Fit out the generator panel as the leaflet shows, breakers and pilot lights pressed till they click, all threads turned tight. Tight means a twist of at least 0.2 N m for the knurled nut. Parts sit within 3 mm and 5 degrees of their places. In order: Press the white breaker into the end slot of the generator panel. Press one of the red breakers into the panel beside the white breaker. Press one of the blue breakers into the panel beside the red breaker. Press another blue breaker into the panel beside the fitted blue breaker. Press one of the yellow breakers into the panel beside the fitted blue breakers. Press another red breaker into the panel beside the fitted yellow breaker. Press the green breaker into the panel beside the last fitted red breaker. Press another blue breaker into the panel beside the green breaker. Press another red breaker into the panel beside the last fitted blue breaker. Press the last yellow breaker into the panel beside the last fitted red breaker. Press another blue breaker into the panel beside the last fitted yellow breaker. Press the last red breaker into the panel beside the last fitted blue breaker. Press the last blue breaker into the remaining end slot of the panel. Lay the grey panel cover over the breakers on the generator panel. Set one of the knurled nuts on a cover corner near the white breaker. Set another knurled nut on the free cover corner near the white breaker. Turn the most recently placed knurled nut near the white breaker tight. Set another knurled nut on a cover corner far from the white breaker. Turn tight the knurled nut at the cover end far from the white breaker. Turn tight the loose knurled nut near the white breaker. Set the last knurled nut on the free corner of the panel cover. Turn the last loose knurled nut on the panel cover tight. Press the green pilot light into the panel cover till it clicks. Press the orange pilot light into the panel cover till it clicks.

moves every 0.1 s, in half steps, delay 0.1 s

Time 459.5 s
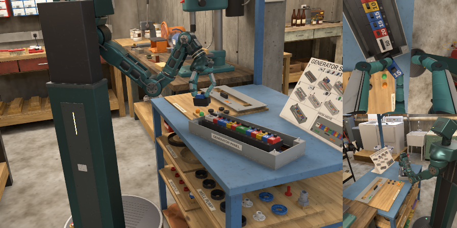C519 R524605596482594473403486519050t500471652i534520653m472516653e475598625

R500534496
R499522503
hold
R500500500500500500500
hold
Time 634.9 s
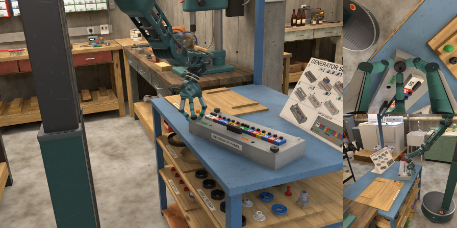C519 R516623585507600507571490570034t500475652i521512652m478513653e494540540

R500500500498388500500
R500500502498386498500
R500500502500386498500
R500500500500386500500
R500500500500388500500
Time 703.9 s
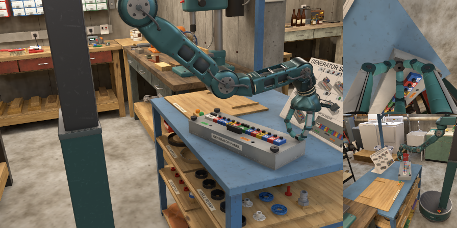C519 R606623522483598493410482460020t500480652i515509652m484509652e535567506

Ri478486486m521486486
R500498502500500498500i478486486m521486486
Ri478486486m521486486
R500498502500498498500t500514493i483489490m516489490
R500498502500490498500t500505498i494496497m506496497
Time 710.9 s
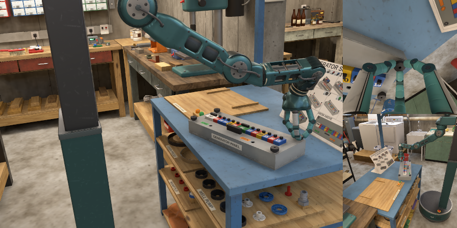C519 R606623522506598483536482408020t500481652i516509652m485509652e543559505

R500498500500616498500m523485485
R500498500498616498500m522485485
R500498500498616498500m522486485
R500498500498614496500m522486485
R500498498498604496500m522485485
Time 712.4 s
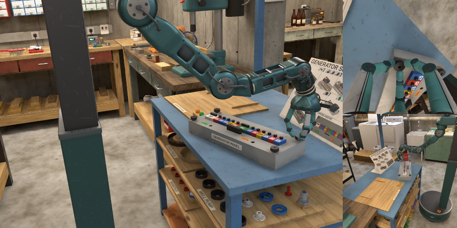C519 R606623523486599491415483451024t500478653i518510653m484509652e534568506

R498498500499412492500t500499500i501501500m498501500
R498500500499396492500t500497499i503502499m496502500
R498500500501388492500t500497499
R498500498503386492500t500499500
R500500498504386496500i501501500m498501500
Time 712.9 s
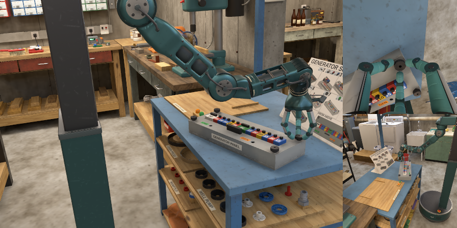C519 R605623523505599486486487402032t500475652i521512652m480512652e535568503

R502500498502386498500
R502498498502386500500
R500498498500386502500
R500498498500394502500t500499500
R500500500500410500500m499500500
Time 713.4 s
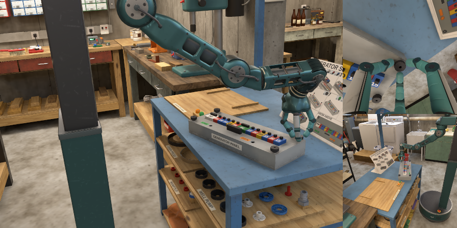C519 R605623522514599497575488436033t500475653i521512652m479512652e546555503

R498498502500446500500
R498498502500478500500
hold
Ri501500501
Rt500503500i499499501m502499500
R502500500500502500500t500505500i496498500m504498500
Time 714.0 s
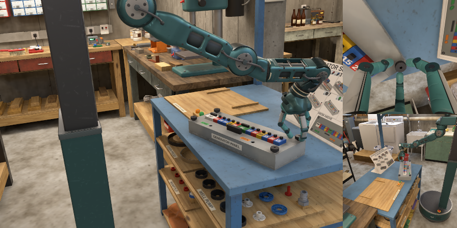C519 R605623523514599501589488456034t500475653i522513652m478513652e549550505

R502502500500506500500t500505500i495497500
R500500500500510500500t500505500i495497500m504498500
R498500500500516500500t500505500i496497500m504498500
R500500500500534500500t500505500i500500499m501500500
R500502500500554500500t500505498i492495496m507496497
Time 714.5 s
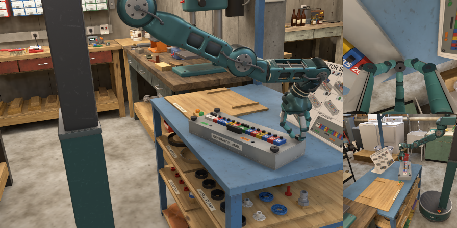C519 R605623523514599500584488448023t500481653i518510653m482510653e547553504

R500502500500582500500t500513493i481489489m518490490
R502500500500604500500t500521487i471484481m527485482
R502500500500614500500t500522487i470483480m528484481
R500500500500616500500
R500498500500618498500
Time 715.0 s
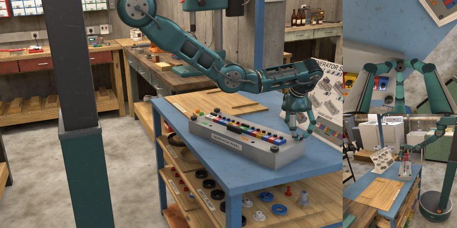C519 R606624523509599489518488403020t500483652i516509652m484509652e537565503

R500498498500618498500
R500500498500616498500
R498500498500614498500
R498498498498606500500
R498498498498594500500
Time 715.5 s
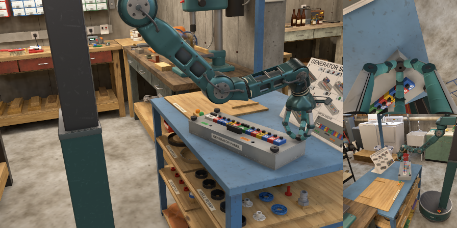C519 R606624523496599488425488434020t500483652i516509652m484509652e531571505

R498498500498558500500
R496498500498524498500
R498498500500498500500
hold
hold
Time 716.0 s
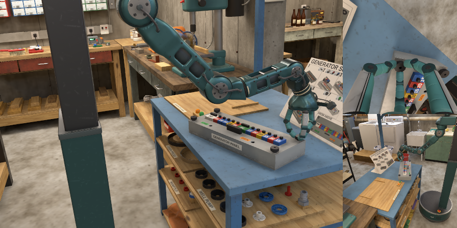C519 R606624523492599490409488461020t500483652i516509652m484509652e531571507

hold
hold
R498498500500492500500t500519490i475486484m524487485
R496498500502480498500t500508497i489494495m510494495
R496498500504460496500t500499500i500500501m500500501
R494500497506440497500t500499500i501500500m499501500
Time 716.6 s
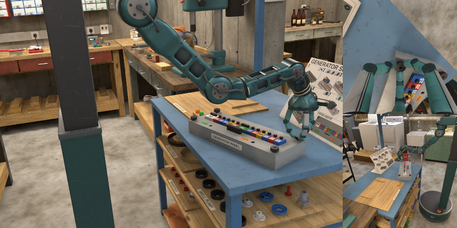C519 R606623523494599490413490451021t500482652i517510653m484509652e530572505

R494502497508416497500t500499499i501501499m499501499
R496502498512400499500t500499499i501501499m498501499
R498502498512398499500t500498499i503502499m496502500
R500500496512410501500t500496500i503502500
R500498498508444501500
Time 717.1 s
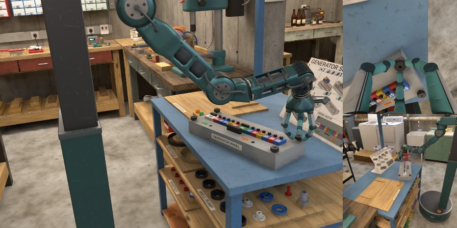C519 R605624522501600497474497404029t500477652i520512652m480511652e536568500

Rm498501500
R500500500
hold
Rt500503500i498499500m502499500
R502502498t500505500i496498500m503498500
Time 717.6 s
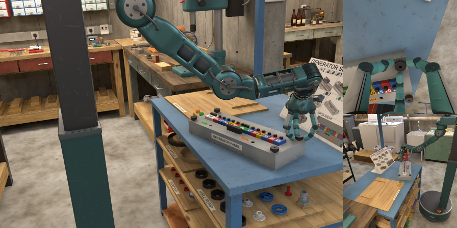C519 R605624522501600500490500401034t500475652i522513652m478513652e537566499

R504502498500502502500i496497500
R504502498502516502500t500505500i496497500m503498500
R502500500502530500500t500499500i496497500m503498500
R498502500500536500500t500499500i495497500m503498501
R498500500498538500500t500502499i498499499m501500500
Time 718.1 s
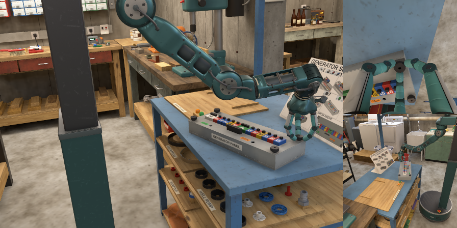C519 R606624522500600500476500403025t500478653i517510653m482510652e536568499

R500500500500536500500t500512495i489493493m510494494
R500500502500534500500t500521491i478487486m521488487
R500500500500530500500t500525487i472484480m526484481
R500498500500524500500i473484481m526485482
hold
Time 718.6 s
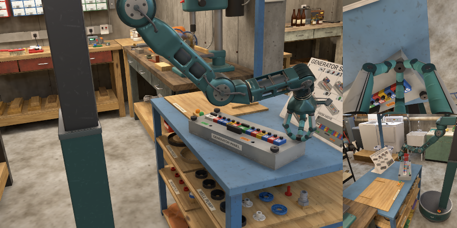C519 R606624522499600500448500414020t500481652i515509652m484509651e531572500

Rt500522488m525485483
R500498500500502500500m525485483
hold
R500498500500506500500
R500498500500518500500
R500498500500532500500
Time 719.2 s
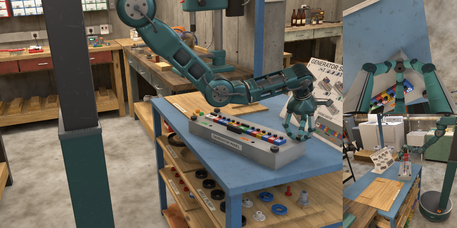C519 R606624522499600500444500417020t500482652i515509652m484509651e531572500

R498498500500538500500
R498498500498540498500
R500498500498540500500
R500498500500536500500
R500498500500532500500
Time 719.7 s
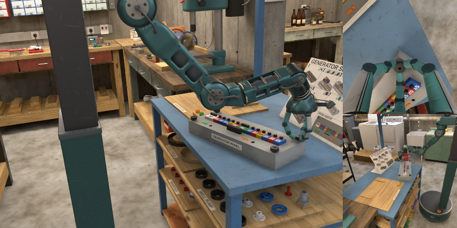C519 R606624522500600500421500439020t500482652i516509652m484509651e527575502

R500498500500526500500
R500498500500518500500
hold
hold
hold
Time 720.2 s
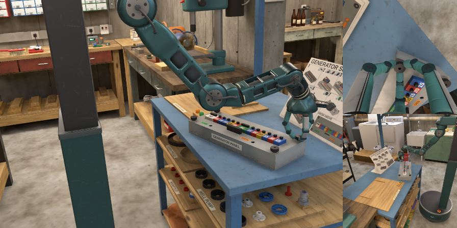C519 R606624522500600500413500450020t500481652i515509652m484509651e526575502

hold
R498498500
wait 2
R498498500500494500500t500512494i486491492m514491492
R498498500500482500500t500501500i499500500m501500500
R498498500500462500500t500499500i501500500m499500500
R498498500500442500500t500498500i501500500m499501500
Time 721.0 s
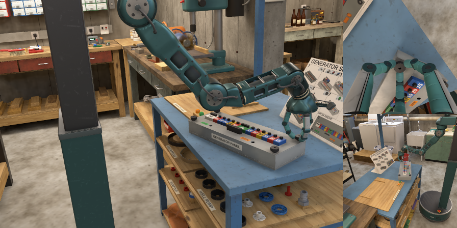C519 R606624522500600500422500437023t500480653i517510653m483510652e527575501

R498500500500422500500t500498499i501501499m498501499
R500500500500408500500t500498499i501501499
R502500498500408500500m499501500
R502498500500420500500
R500498500502450500500i502501500
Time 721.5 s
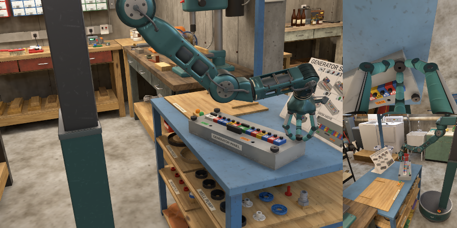C519 R606624522500600500485500401028t500477652i519511652m481511651e537566499

Rt500499501m499501501
hold
Rm499501501
hold
Ri501500501
R502502500
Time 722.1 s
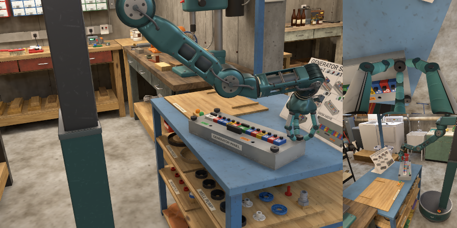C519 R606624522500600500494500400031t500476653i521512652m480512653e539564499

hold
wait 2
Rt500505500i495497500m504497500
hold
Rt500505500i495497500m505497500
Rt500500499m502499500
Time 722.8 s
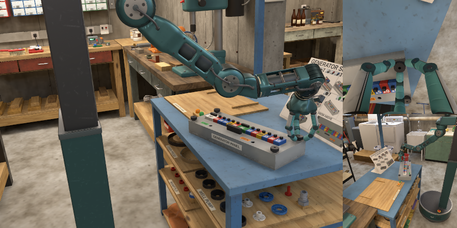C519 R606624522500600500494500400024t500479653i518510653m482510653e539564499

Rt500509496i488493494m511494494
Rt500518491i478487486m521488486
Rt500525487i471483479m528484480
Rt500524487i472484480
Ri473484481
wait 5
R500496500
hold
hold
R500496500500514500500
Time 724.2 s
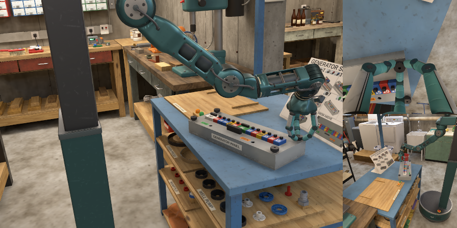C519 R606624522500600500493500400020t500481652i516509652m484509652e539564499

R500496500500530500500
R500496500500538500500
R500496500498538500500
R500498500498536500500
R498498500500534500500
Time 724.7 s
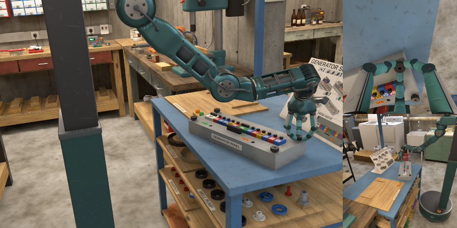C519 R606624522499600500467500406020t500482652i516509652m484509652e534569499

R498498500500530500500
R500498500500526500500
R500498500500516500500
hold
hold
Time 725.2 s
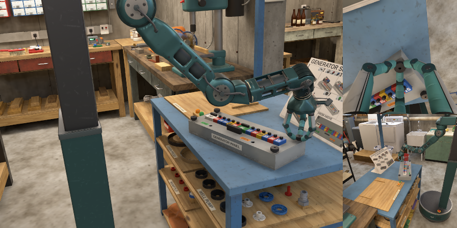C519 R606624522499600500450500413020t500482652i516509652m484509652e532571500

Rt500503497i491494494m509494494
Rt500491498i506503499m494503499
Rt500493497
Rt500492497i506504499m494504499
R498500500t500494501i508505501m492505500
R498500500500502500500t500497503i505503501m494503501
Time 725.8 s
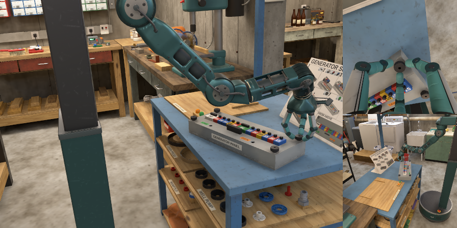C519 R606624522500600500449500414035t500472648i522513651m478513650e532571500

Ri502501502m497502502
Rt500501502i500500501m500500502
hold
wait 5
R500502498
hold
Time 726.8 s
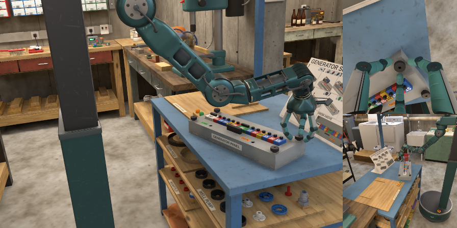C519 R606624522500600500448500414042t500471652i525515652m474515653e532572500

hold
hold
R500472502t500502499i498499499m503498499
R495446507t500506498i492495497m508495497
R469440541500496500500t500502500i497498499m503498499
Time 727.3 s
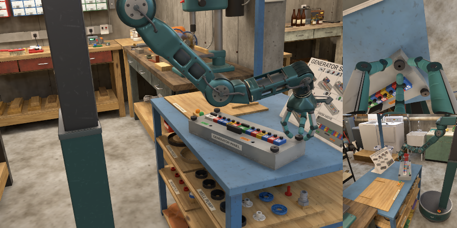C519 R606618523500600500448500414036t500473651i523513651m478513651e532571500

R439454578500494500500t500505499i493496498m507496498
R418474603500492500500t500497502i504502502m496502502
R411492611498492502500t500497501
R410504615500490502500
R410506615500490500500
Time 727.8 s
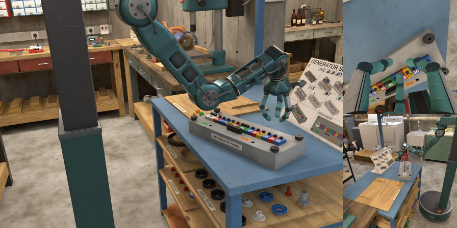C519 R586612548500600500455500411038t500472652i523514652m477513652e520578510

R411506613500490500500
R410504615500488502500
R410504615502488502500
R411506613502488500500
R411506613502488500500
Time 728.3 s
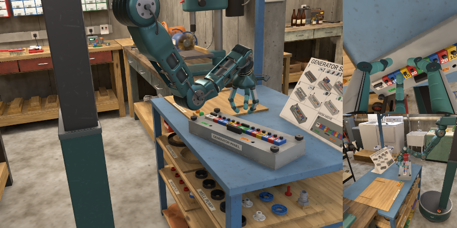C519 R563614577500600500464500407039t500472652i524514652m476514653e509581522

R411504613500488500500
R410504615500488500500
R413504613502488500500
R413506613502490500500
R415510609502492500500
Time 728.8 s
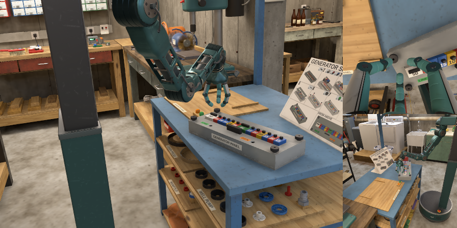C519 R539615607500600500474500404039t500472652i524514652m476514653e502576536

R429526591502494500500
R448544567502496500500
R472550535
R491542511
R502526498
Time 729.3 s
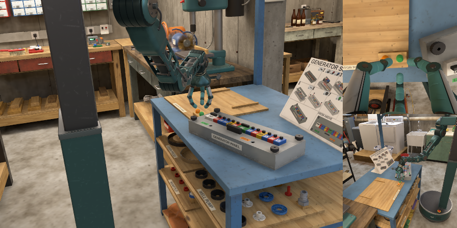C519 R527625622500600500477500403039t500472652i524514653m476514653e497572545

hold
hold
hold
R500510500500498500500t500503500i498499500m503498500
R500520500t500503499i496498498m504497498
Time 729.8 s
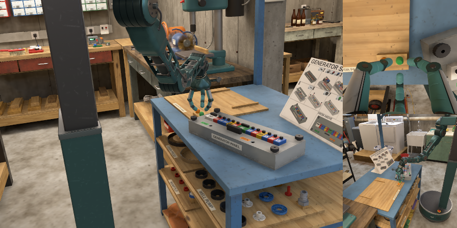C519 R528627622500600500477500403038t500473652i524514653m476514653e497573544

R500526500t500510496i486492494m514492494
R500526500t500502499i498499499m503498499
R500520500t500507498i492495497m509495497
R502512500t500496502i506503503m494504503
Ri505503503
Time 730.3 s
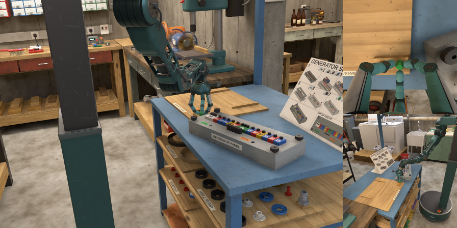C519 R528632622500600500478500403019t500480650i515509649m486508650e498573544

Ri507504503m492505503
R500500500t500499501i503501501m497502501
hold
Rt500501500i498499500m502499500
Rt500505500i496498500m504498500
hold
Rt500504500i496498500m504498500
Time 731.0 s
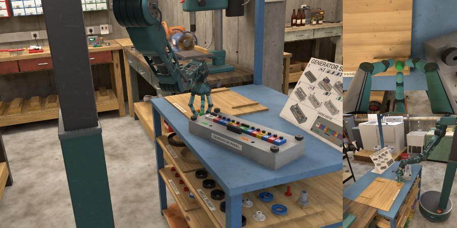C519 R528633622500600500478500403027t500479652i519511652m481511652e498573544

Rt500504500i496498500m504498500
Rt500504500i496498500m504498500
Rt500504500i496498500m504498500
Rt500503499i496498498m504497498
Rt500509495i488493493m512493493
Rt500514492i481489488m519489488
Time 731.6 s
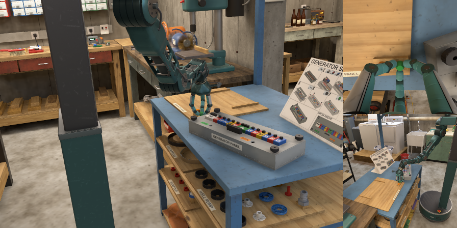C519 R528633622500600500478500403017t500483652i515509652m485508652e498573544

Rt500515492i481489488m519489488
hold
hold
R500472500
R500440498
R501400494500498500500
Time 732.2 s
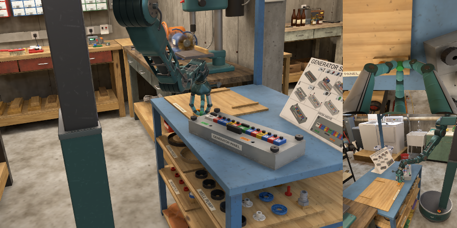C519 R528629622500600500478500403016t500484652i514508652m486508652e497573544

R502382480498496500500
R505404438
R509446390
R512480358
R513494351498498502500
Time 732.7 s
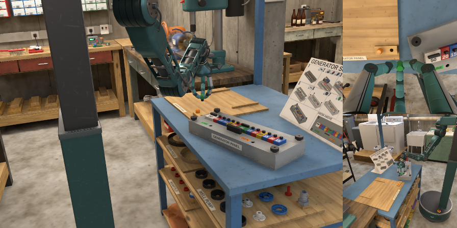C519 R529608606501600501479501402016t500484652i514508652m486508652e497580533

R513504349
R513508354498496502500
R510524378
R506542408
R504550448
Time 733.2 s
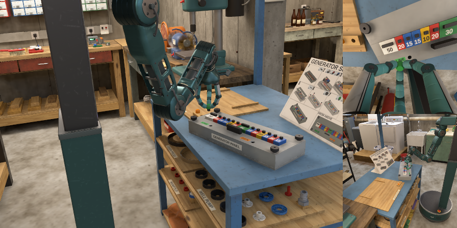C519 R532610571500600501481501402016t500484652i514508652m486508652e491589511

R500544480
R500528498
hold
hold
hold
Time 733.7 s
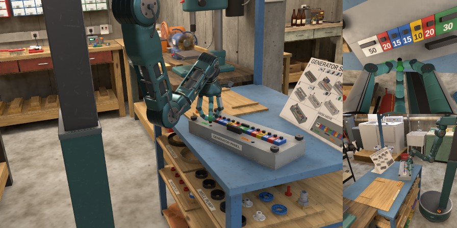C519 R532618567500600500481500402016t500484652i514508652m486508652e489590507

R500508500
R502516500
R500518500
R500516502500500498500
R500514500
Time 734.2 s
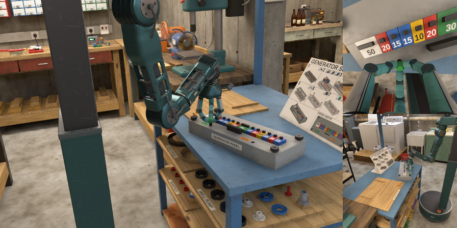C519 R533621567500600500481500402016t500484652i514508652m486508652e488591506

R500514500
hold
hold
hold
hold
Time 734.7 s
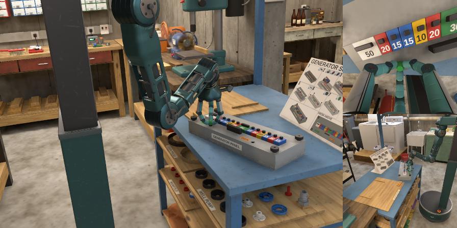C519 R533623567501600500481500402016t500484652i514508652m486508652e487591506

R500512498
R500520498
R500524498
R500524498
R500520500
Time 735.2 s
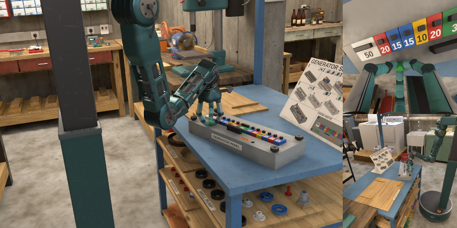C519 R533625567501600500481501402016t500484651i514508651m486508651e487591505

R500516498
R500508498
R500502498
R500500498
hold
hold
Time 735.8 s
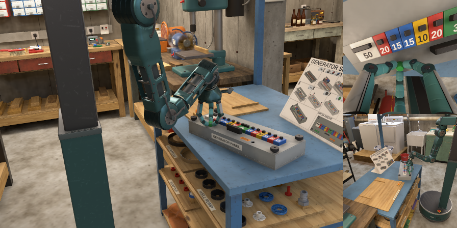C519 R533624567501600500481500402016t500484651i514508651m486508651e487591505

Rt500496499i499500498m501500498
Rt500495498i504502499m496502499
Rt500494498i504502499m496502499
Rt500493499i504503499m496503499
Rt500495502i506504501m494504501
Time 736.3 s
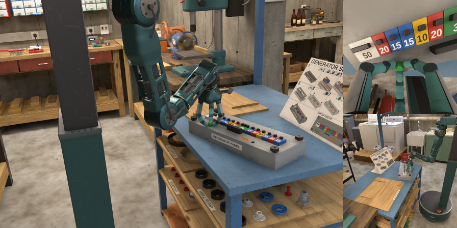C519 R533625567500600500481500402025t500478649i518510650m483510650e487591505

Ri505503502m495503502
Rt500500502i502501502m497502502
Rm500500501
hold
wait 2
R500474502t500501500i498499500m501499500
